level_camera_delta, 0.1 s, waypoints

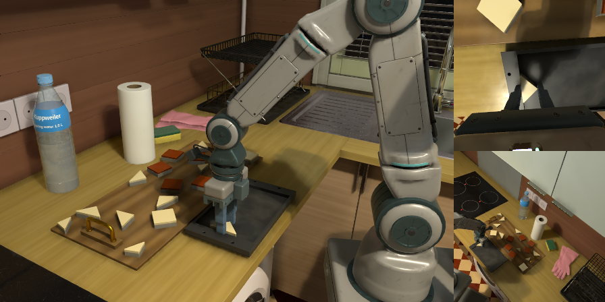R 8 524 737, 0 100 0, 48 0 88, 33. Base. Camera 559, 1 43 90, 100 -2 0

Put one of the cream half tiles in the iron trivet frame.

R501500501500499500510 B500500500
